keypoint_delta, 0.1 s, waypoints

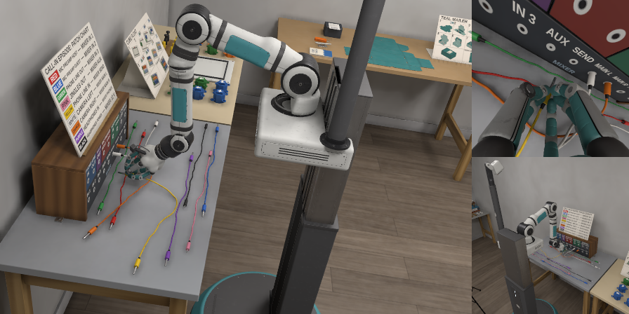R -232 1118 1535, -69 71 15, 41 22 88, 12, tips 0 -13 147, 13 -4 146, 8 11 147, -7 14 148, -14 -7 148. Camera 1169, 7 55 83, 99 -13 0

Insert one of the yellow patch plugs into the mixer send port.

R510519489506502512496497491t500500500i500500500m500500500r499482492l509517492
